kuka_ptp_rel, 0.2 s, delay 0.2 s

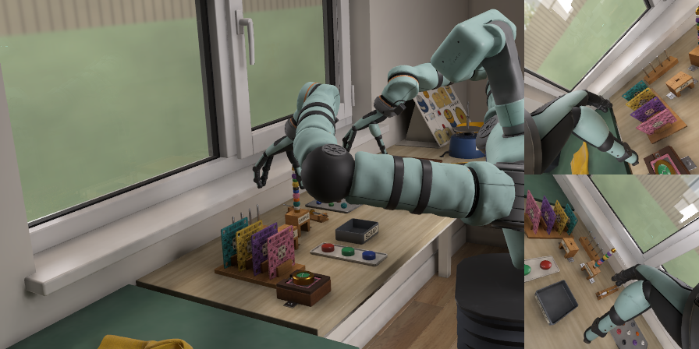R joints 61 122 -31 133 -105 66 -149, 451 -333 216, 0 0 -100, 100 0 0, 81, tips 13 -10 103, 18 89 104, 3 90 105. L joints 109 48 -61 102 103 -110 104, 573 33 237, 0 0 -100, -99 13 0, 81, tips 13 8 104, 18 -86 105, 3 -87 105. Torso joints 129. Base. Camera 188 1308 622, 31 -91 -26, -95 -30 -7

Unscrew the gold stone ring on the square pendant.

R: PTP_REL {A1 0.05, A2 0.16, A3 -0.26, A4 -0.04, A5 0.19, A6 -0.32, A7 -0.07}
L: PTP_REL {A1 -8.90, A2 0.00, A3 7.09, A4 -1.99, A5 6.00, A6 7.32, A7 -31.94}
L: GRIP(45.6)
L: SET_thumb({thumb_x 1.1, thumb_y -14.2, thumb_z 0.5})
L: SET_index({index_x 0.0, index_y 7.4, index_z 1.3})
L: SET_middle({middle_x 0.0, middle_y 2.4, middle_z 0.0})
